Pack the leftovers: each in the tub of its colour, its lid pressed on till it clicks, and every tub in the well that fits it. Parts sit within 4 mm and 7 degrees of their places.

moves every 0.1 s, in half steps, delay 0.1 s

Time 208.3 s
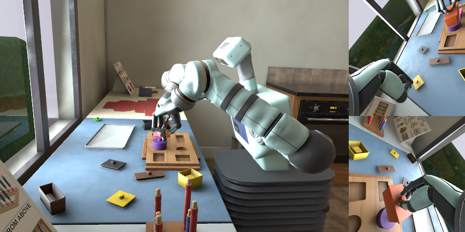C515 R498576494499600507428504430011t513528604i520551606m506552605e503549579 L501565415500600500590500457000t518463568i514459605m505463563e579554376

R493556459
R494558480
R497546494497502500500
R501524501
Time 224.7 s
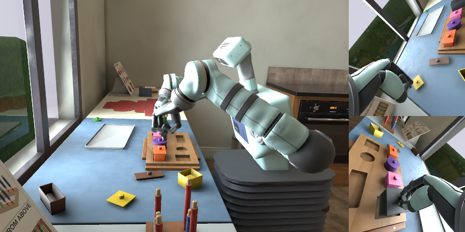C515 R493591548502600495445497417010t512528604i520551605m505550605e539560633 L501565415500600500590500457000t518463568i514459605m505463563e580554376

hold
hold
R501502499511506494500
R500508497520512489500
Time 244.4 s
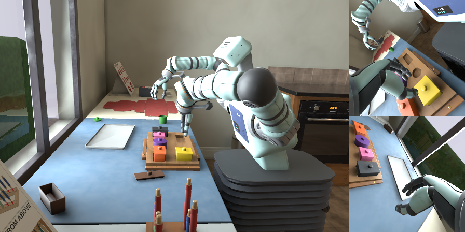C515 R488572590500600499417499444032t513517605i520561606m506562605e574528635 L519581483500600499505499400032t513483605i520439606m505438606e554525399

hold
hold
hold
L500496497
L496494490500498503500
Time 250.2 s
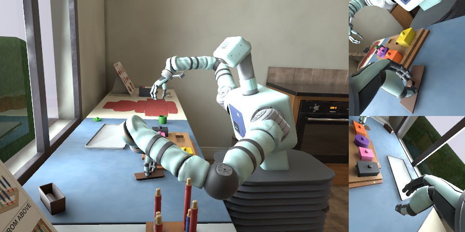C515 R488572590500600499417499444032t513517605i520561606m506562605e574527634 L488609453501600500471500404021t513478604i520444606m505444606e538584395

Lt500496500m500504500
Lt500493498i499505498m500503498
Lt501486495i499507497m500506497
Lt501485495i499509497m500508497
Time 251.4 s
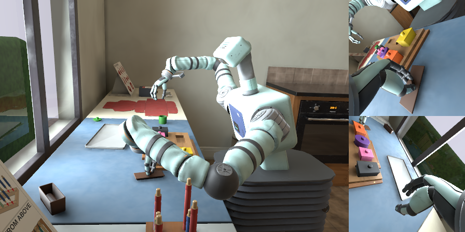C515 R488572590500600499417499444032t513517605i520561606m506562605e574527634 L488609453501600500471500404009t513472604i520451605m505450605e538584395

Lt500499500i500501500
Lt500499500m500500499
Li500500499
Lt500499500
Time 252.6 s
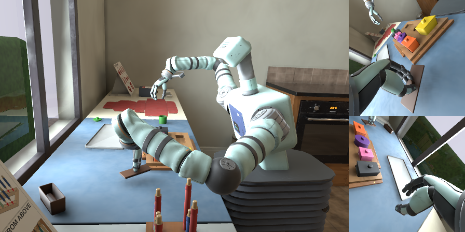C515 R488572590500600499417499444032t513517605i520561606m506562605e574527634 L475602444501600500509500400011t513473604i520450605m506449605e538579393

L429484446499434501500e492496506
L431484448499434501500i500501501
L431484448500434503500
L429484449497434503500
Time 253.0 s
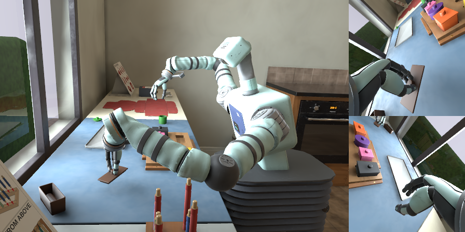C515 R488572590500600499417499444032t513517605i520561606m506562605e574527634 L459599432502600501556500417011t513473604i520450605m506449605e537577394

L429484449499434501500t500498500
L429482449499434501500
L431482448497434503500
L431484448497434503500t500498499i499501499
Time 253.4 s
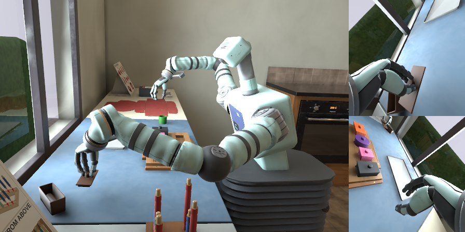C515 R488572590500600500417499444032t513517605i520561606m506562605e574527634 L443596421502600501589499454011t513473605i520450606m506449605e532573397

L435484452499438501500
L439484456499444501500
L450488465497454503500i500501500
L465490473497464503500
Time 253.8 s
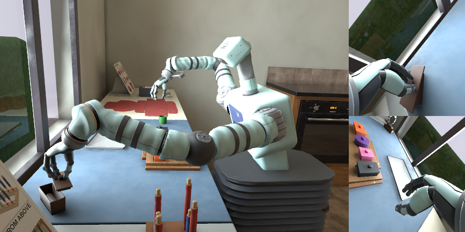C515 R488572590500600500417500444032t513517605i520561606m506562605e574527634 L429593410501600501600499497011t513473604i520450605m506449605e524567406

L480492483497478503500
L494494494
L501496501499498501500
L504498501
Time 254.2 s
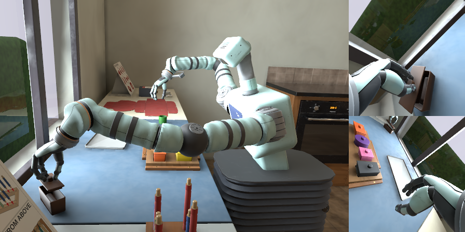C515 R488572590500600499417499444032t513517605i520561606m506562605e574527634 L424592407500600500599500510011t513473604i520450606m506449605e520563412

hold
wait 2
L506496500
hold
hold
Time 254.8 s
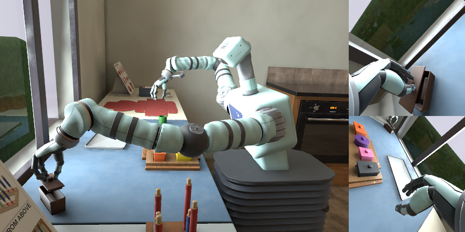C515 R488572590500600499417499444032t513517605i520561606m506562605e574527634 L424593407500600500599500511011t513473604i520450606m506449605e520564412

hold
L507504501494498508500
L508514503487496516500
L508518503487496513500
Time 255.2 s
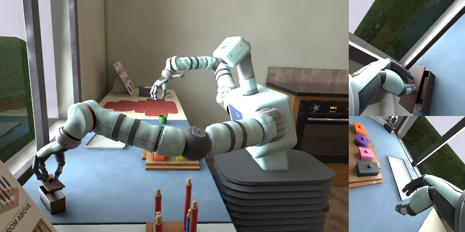C515 R488572590500600499417499444032t513517605i520561606m506562605e574527634 L425594407496600497599504512011t513473604i520450606m506449605e521565410

L507518504490498507500
L506516503494500503500
L503510503
L503504508
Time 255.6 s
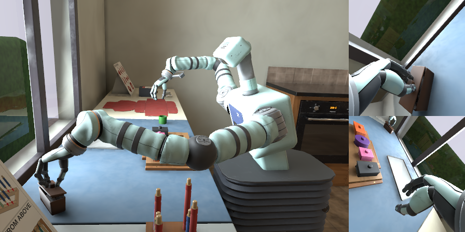C515 R488572590500600499417499444032t513517605i520561606m506562605e574527634 L425598408491599490599510512011t513473604i520451606m506449605e525570405

L504500513503500500500
L501502504516500493500
L497506494525500486500
L499506493518500490500
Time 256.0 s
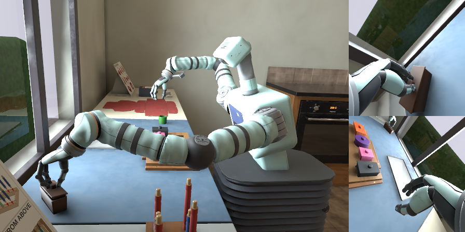C515 R488572590500600500417499444032t513517605i520561606m506562605e574527634 L425600409497600501599503513011t513473604i520451606m506449605e522569408

L503502497
L506500497
hold
hold
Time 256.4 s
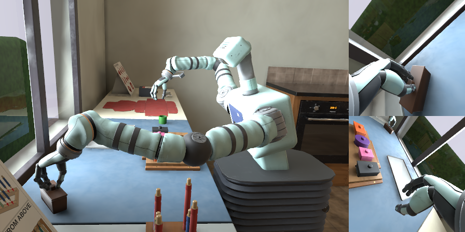C515 R488572590500600499417499444032t513517605i520561606m506562605e574527634 L425600409498600504599502513011t513473604i520451606m506449605e522569409

L503504497i500502499
L503508497t499497500m500502500
L504512499
L503516497
L501520499
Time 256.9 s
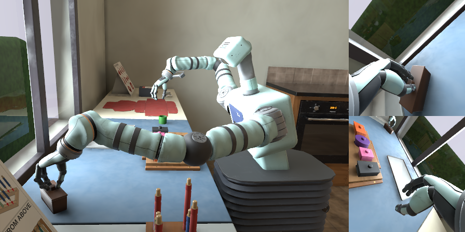C515 R489572590500600499417499444032t513517605i520561606m506562605e574527634 L425600409497600503599502513010t513472604i520451605m506449605e522569409

L501522499
L501522496t500498499
L501520496
L501510496
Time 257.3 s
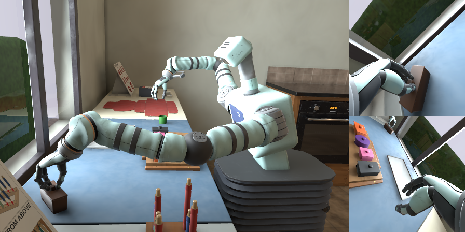C515 R489572590500600499417499444032t513517605i520561606m506562605e573528635 L425600409497600504599502513010t513472604i521451605m506449605e522569410

L501500496
L503498497
hold
hold
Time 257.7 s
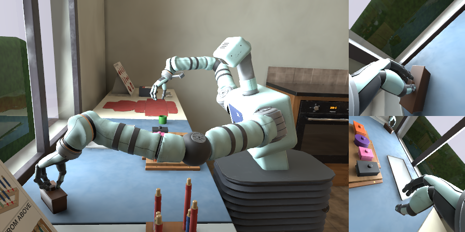C515 R488572590500600499417500444032t513517605i520561606m506562605e574528634 L425600409498600503599501513010t514473604i520451605m506450605e522569410

hold
hold
L506482503500502500500
L513464510
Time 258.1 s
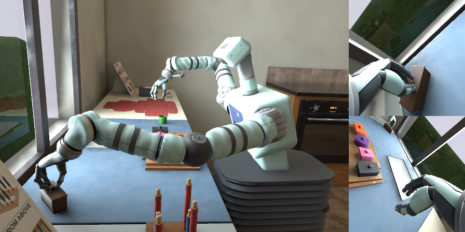C515 R488572590500600499417499444032t513517605i520561606m506562605e574527634 L425600409498600503599501513010t513473604i520451605m506449605e522569409

L530464527500506500500
L547474544500510500500
L564476561501514501500e535504456
L576478576500516500500
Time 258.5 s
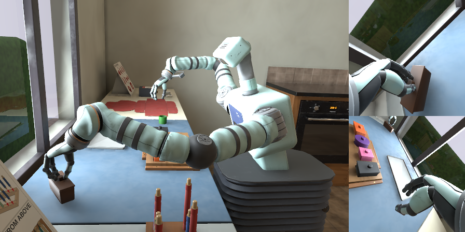C515 R488572590500600499417499444032t513517605i520561606m506562605e574527634 L430594414498600503600502509010t513473604i520451605m506449605e526569404

L585478585501518499500
L589476589503520497500
L589476592501520499500
L589476592501520499500
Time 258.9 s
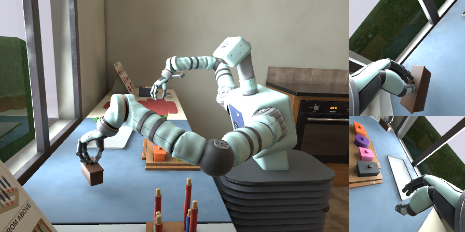C515 R488572590500600499417499444032t513517605i520561606m506562605e574527634 L448590432498600503600502495010t513473604i520451605m506449605e535568395

L591476590503520497500
L591476590503520497500
L588476590501520499500
L589476592501520499500
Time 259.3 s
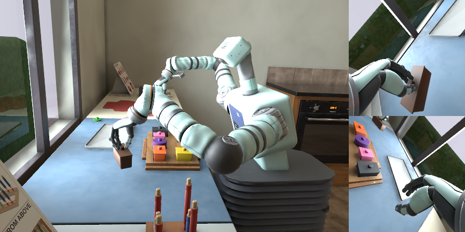C515 R488572590500600499417500444032t513517605i520561606m506562605e574527634 L467585452498600504598503481010t513473604i520451605m506449605e537564392

L589476592501520499500
L589474592501520499500
L589474592500520497500
L589476589500520497500
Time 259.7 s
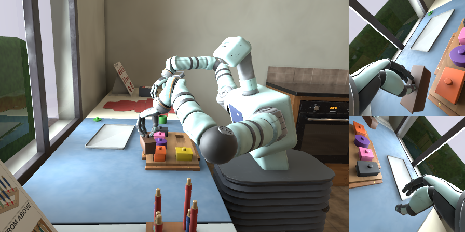C515 R488572590500600500417500444032t513517605i520561606m506562605e574527634 L487581472498600504594503467010t513473604i520451605m506449605e534559395

L585478585501518499500
L576480576501518499500
L562488562501516499500
L548500548501510499500
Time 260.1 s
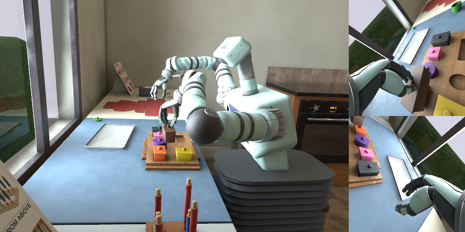C515 R488572590500600499417500444032t513517605i520561606m506562605e574527634 L506576492500600503588502453010t513473604i520451605m506449605e524549408

L530516530501506499500e479514527
L516526513
L508516503
hold
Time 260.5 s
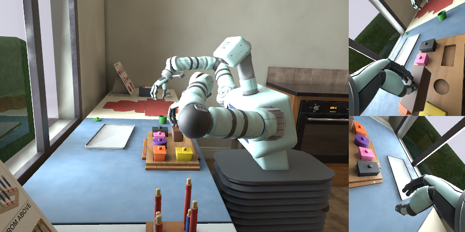C515 R488572590500600499417499444032t513517605i520561606m506562605e574527634 L511580498500600504586502450010t513473604i520451605m506449605e521551412

hold
hold
L501498499
B500499500
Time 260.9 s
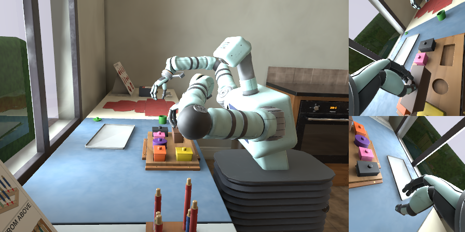C515 R488572590500600499417499444032t513517605i520561606m506562605e574527634 L512581498500600504586501450010t513473604i520451605m506449605e521551412

B498492500
B495479500
B492464500
B489453500
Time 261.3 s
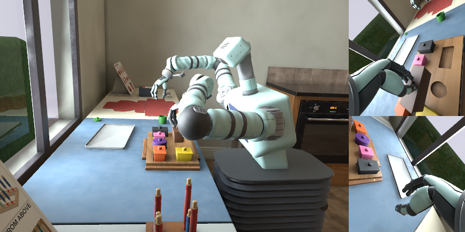C515 R489571594500600500417500444032t513517605i520561606m506562605e575527639 L512581503501600505586502450010t513473604i520451605m506449605e521551416

B488448501
R504498504500500500500 B488447501
B489451500
B491460500
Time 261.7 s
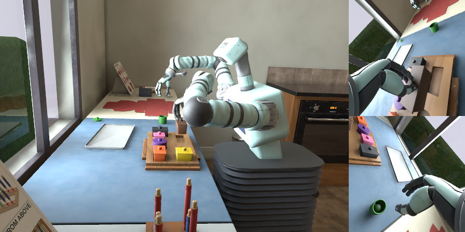C515 R493572623500600499417499444032t513517605i520561606m506562605e579527666 L517581531500600503586501450010t513473604i520451605m506449605e526551444

B494473500
B497487500
hold
hold
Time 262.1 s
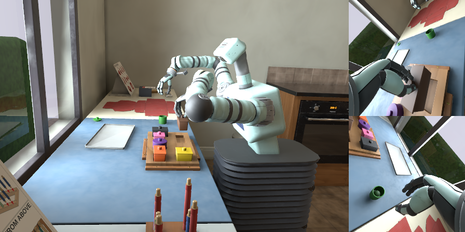C515 R494572630500600499417499444032t513517605i520561606m506562605e579528674 L518581538500600503586501450010t513473604i520451605m506449605e527552451

hold
hold
hold
hold
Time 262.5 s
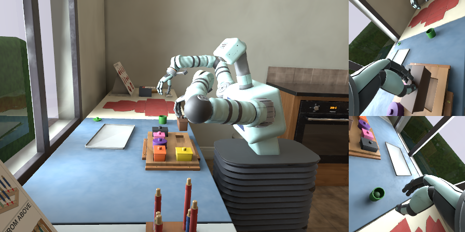C515 R494572629500600500417500444032t513517605i520561606m506562605e580527674 L518581537501600504586501450010t513473604i520451605m506449605e527551451

hold
hold
hold
hold
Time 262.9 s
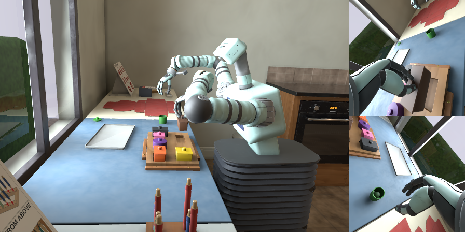C515 R494572629500600500417500444032t513517605i520561606m506562605e580527674 L518581537501600504586501450010t513473604i520451605m506449605e527551451

L500518500492502497500
L494542500484504493500
L494552500489504492500
L497552500494502492500
